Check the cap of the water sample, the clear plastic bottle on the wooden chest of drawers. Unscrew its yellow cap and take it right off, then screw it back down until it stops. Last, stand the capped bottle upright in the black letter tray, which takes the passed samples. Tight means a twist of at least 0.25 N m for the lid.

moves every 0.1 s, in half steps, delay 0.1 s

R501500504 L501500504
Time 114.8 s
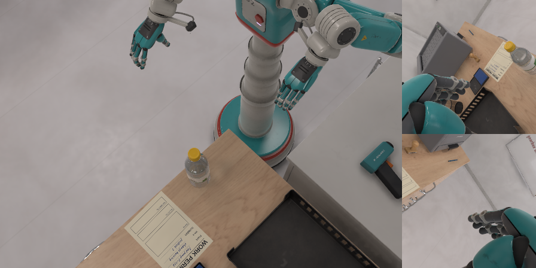C568 R467684374500600500427500432063t510492581i514569582m503570583r492570580l481569568e473672435 L539683349500600500573500568063t510508581i514431582m503430583r492430580l481431568e595676376

Lt500501500i500498500
Lt500505498i500493497m500496498r500498499
Lt500511494i500488493m500490494r500493496l500496498
Lt499514491i500483488m500488492r500487492l499492494
Lt500512491i500489492m500489493r500487491l498488490
Li500492493m500491494l498489489
Li500495495m500494496r500494495
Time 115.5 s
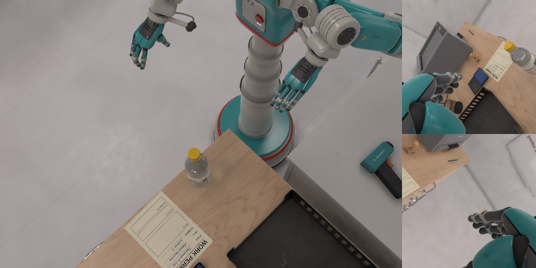C568 R467684374500600500427500432063t510492581i514569582m503570583r492570580l481569568e473672435 L539683349500600500573500568063t509522573i514416574m503418575r492418573l481424562e595676376

Li500496495l500496495
Lt499500499i500497496l500498497
L501498504
Lt500500499
hold
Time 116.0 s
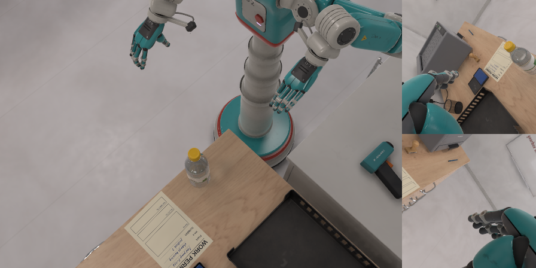C568 R467684374500600500427500432063t510492581i514569582m503570583r492570580l481569568e473672435 L539683349500600500573500568063t509524570i514413572m503412571r492412568l480417554e595676376

hold
Rm500497500
Ri498500500m500481497r500488501l500496502
Ri497500500m501465484r500468493l502478504
Ri497500500m501466472r501459474l504461492
Ri498500500m500481472r502472466l505464473
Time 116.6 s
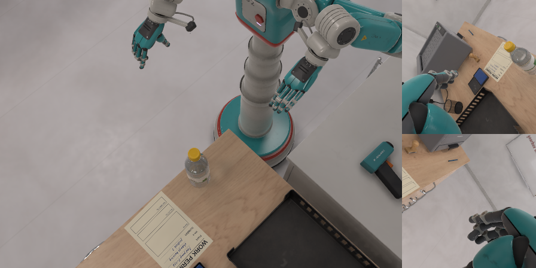C568 R467684374500600500427500432057t510492581i512569582m504548578r491554580l482561571e473672435 L539683349500600500574500568063t510525569i514412571m503412571r492412568l479417554e595676376

Rm500493483r501489474l504482469
Rm501498493l501497481
Rr500500498
Rr500500498l500500498
Li500499498
Li500499498
Li500499498
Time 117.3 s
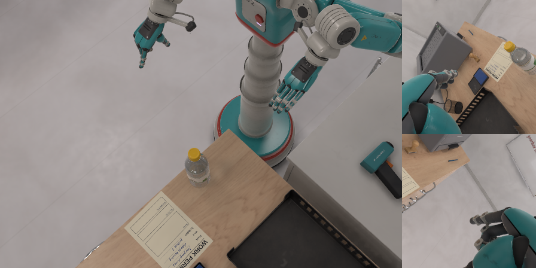C568 R467684374500600500427500432047t510492581i510569582m504528550r493526544l486526540e473672435 L539683349500600500574500568063t510525569i513412571m503412571r492412568l479417554e595676376

R501502504499498503500 L499502503501500502500
R499508506501496512500 L496508501502498506500
R496516505503492519500 L488520496506494513500
R494526506506486530500 L479534490512492521500
R493534507507480539500 L471546486516490528500
R494540509510476547500 L467552484517488532500i501499498
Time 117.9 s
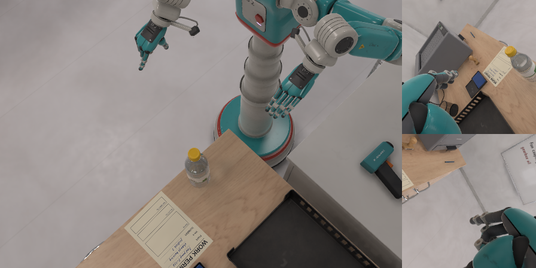C568 R466687375486599502432492427047t510492581i510569582m504528550r493526544l486526540e471673436 L536687348491599505571503570063t510525569i513412571m503412571r492412568l479417554e595681374

R497542509512472550500 L467554484518486534500i501499498
R501542512513470552500 L467554484518486534500i500499498
R503542512515468550500 L467556484520488533500i500498497
R508540512514466549500 L468556485518488534500i500498497
R511540512514464549500 L468556485518486534500i500498497
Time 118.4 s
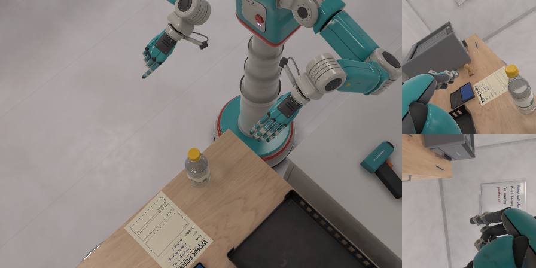C568 R464698376443582502461476411047t510492581i510569582m504528550r493526544l486526540e466678440 L526701342461590519560510579063t510525569i514413572m503412571r492412568l479417554e591702369

R514540514512464550500e493506507 L467556484518486534500i500498497
R517540515511464548500 L466556485518488534500i500498497
R520538515510464547500 L466556485520488533500i500498497
R524536518509462545500 L467556486520488533500i500498497
R528534520506462544500 L469558487518486534500i500499498
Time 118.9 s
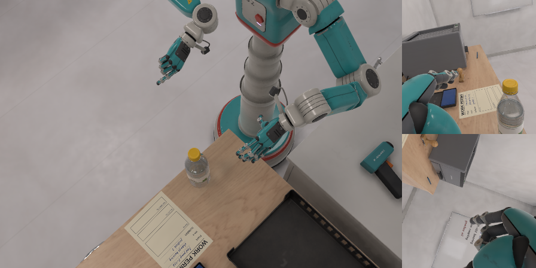C568 R467708379415550485504478403047t510492581i510569582m504528550r493526544l486526540e463680442 L516716337433569526547512588063t510525569i514412571m503412571r492412568l479417554e586720372

R531532520503462544500t500507501i500495501r500501499 L473558489517486532500i501499498
R532530522502464542500 L476558492518486534500i501498498
R534528525499464542500t500506500i500494500e503508493 L481562496518488534500
R535526527496464541500t500504501i500496501e501512494 L486564500518488534500i500498497
R535522527494468538500t501518500i501482500m500500498r500500499l500500499e494526499 L489564502520486533500i500498497
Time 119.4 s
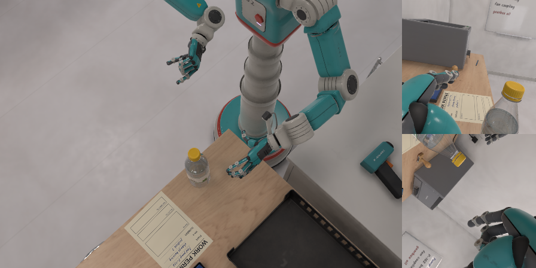C568 R474715382411519459540489409038t510498582i510564583m504528549r493527544l486525540e462683442 L509730334414543527534509594063t510525569i514413572m503412571r492412568l479417554e578735381

R531516525491472533500t500507501i500492501m500500499r500499500e492534503 L489564505520486533500i500498497
R526512524491478526500t501522497i501478496m500500498r500500499e490532507 L492558506516488528500i500498497
R520508518492484517500t499495499i499506499m500500501r500500501e490528507 L494542506512492521500i500498497
R513504513493492512500t499489499i499512499l500500501 L498524504507496514500i500498497
R506500508497496507500 L499510503i500498497
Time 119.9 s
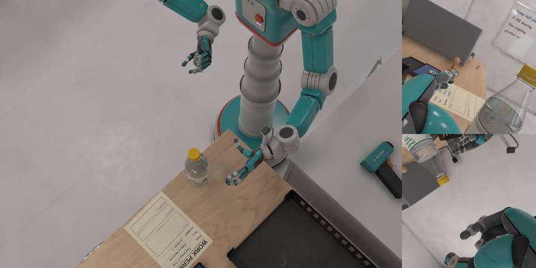C568 R483719388424489436564499423010t510517582i511545582m504528548r493526543l486526539e461690443 L505746334403512521521501598063t510525569i514412571m503412571r492412568l479417554e569744391

R502500503 Li500499498
Li500499498
Li500499498
Li500498497
Li500498497
R499498506 L501498504
L502496506
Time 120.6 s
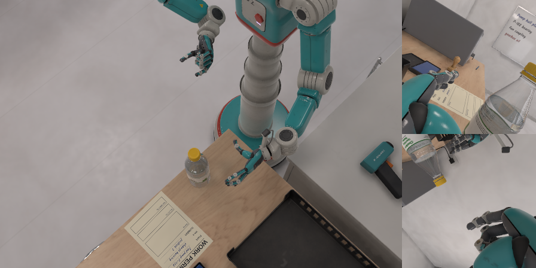C568 R483720388425486435566500425033t509502582i510560582m504528549r493526544l485525540e461691443 L505748334402509520520500598063t510525569i514413572m503412571r492412568l479417554e568745392

hold
hold
hold
L499498503
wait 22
L488504503
L471512503
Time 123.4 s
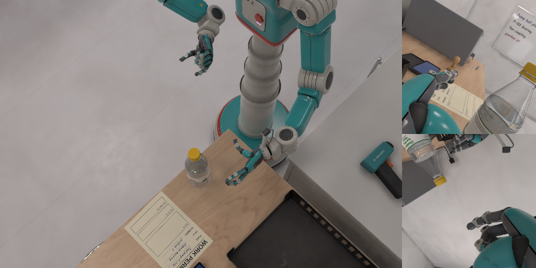C568 R483719389425486435566500425033t509502582i510560582m504528549r493526544l485525540e460691443 L505748334403509520520500598063t510525569i514412571m503412571r492412568l479417554e568745392

L453520502
L443524502
L446520505
L452514508
L458508509
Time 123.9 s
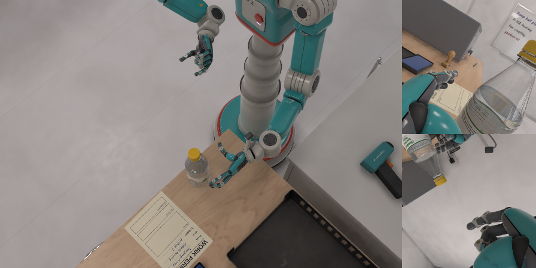C568 R483719389425486435566500425033t509502582i510560582m504528549r493526544l485525540e460691443 L494753334403509521521500598063t510525569i514412571m503412571r492412568l479417554e558745391

L461504510
L468502510
L474500508
L483498507
L492498506
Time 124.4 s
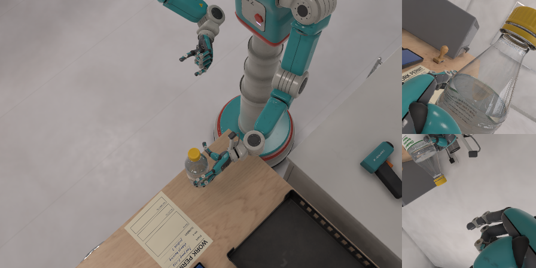C568 R483719389425486435566500425033t509502582i510560582m504528549r493526544l485525540e460691443 L484755336402509520520500598063t510525569i514412571m503412571r492412568l479417554e550744390

Li501499498
Li501499497
Lt500498503i500507505m500506504r500505504l501503504
Lt500496505i500515510
Lt500496504i500502501m500505504r500505504
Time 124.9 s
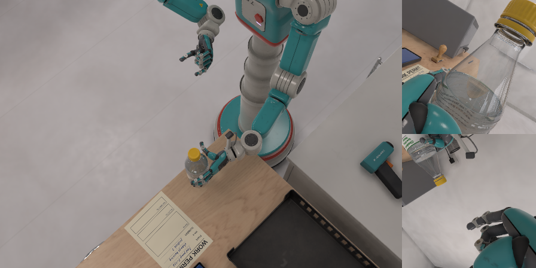C568 R483719389425486435566500425033t509502582i510560582m504528549r493526544l485525540e460691443 L483755336403509520520500598063t510524570i514413571m503413572r492413569l480417555e549743390

Lm500505504r500505504l501503503
Lt500498501m500505503r500505503l501503504
Lt500498501m500506503r500505503l501503503
Lt500497502m500505503r500505503l500504504
Lt500496503m500505503r500504503l500504504
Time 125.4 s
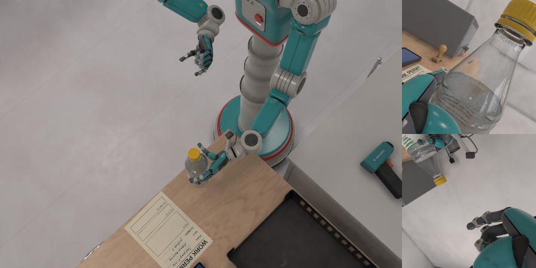C568 R483719389425486435566500425033t509502582i510560582m504528549r493526544l485525540e460691443 L483755336403509520520500598063t510519575i514415572m503423578r492421575l481422561e549743390

Lm500504503r500504503l500499500
Lt500497502m500505503r500505503
Lt500497501m500505501r500506502
Lt500497501m500506500r500501500
Lt500497501m500505500
